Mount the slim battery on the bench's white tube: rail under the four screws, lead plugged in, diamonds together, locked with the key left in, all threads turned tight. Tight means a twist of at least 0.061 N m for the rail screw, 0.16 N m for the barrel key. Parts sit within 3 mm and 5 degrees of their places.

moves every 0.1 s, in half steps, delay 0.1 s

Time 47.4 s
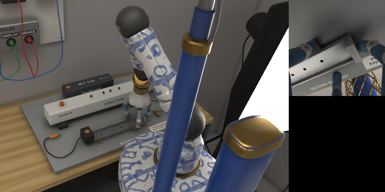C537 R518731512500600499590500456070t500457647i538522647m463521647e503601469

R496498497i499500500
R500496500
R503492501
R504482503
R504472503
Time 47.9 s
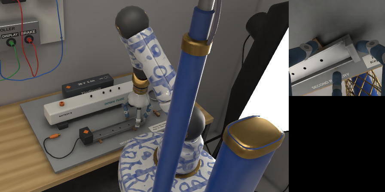C537 R518729512500600499590500456070t500457647i537522647m463522647e503600468

R503470501
R500472500t500503500i498498500m503498500
R497476504500504500500t500509500i493496500m507495500
R493480508500506500500t500512500i490494500m511494500
R490472515499510498500t500512500i489494500m511494500
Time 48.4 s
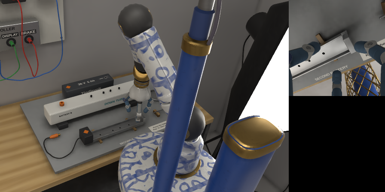C537 R517722513500600500589500454059t500463647i534519647m467519647e505597463

R485460522499514498500t500512500i489494500m511494500
R478450530500518500500t500512500i489494500m511493500
R471450539500522500500t500512500i489494500m511494500
R465460549500524500500t500504499i495497498m505497498
R461474558500526500500t500512495i485491493m515491492
